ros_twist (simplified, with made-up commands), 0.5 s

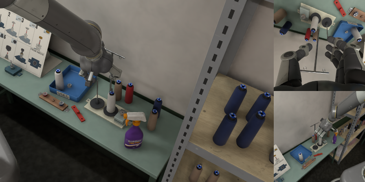R 567 129 927, 39 25 -89, -60 80 -3, 45, tips 0 -36 176, 30 33 178, 0 33 178, -30 33 178. Camera 129 -537 1642, 49 52 -70, 79 -60 10

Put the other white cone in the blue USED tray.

twist: {linear: {x: 0.013, y: -0.027, z: -0.031}, angular: {x: 0.00, y: 0.08, z: 0.20}}
gripper: {position: 0.045}
thumb: {thumb_x: 0.000, thumb_y: 0.000, thumb_z: 0.000}
index: {index_x: 0.000, index_y: 0.000, index_z: 0.000}
middle: {middle_x: 0.000, middle_y: 0.000, middle_z: 0.000}
ring: {ring_x: 0.000, ring_y: 0.000, ring_z: 0.000}
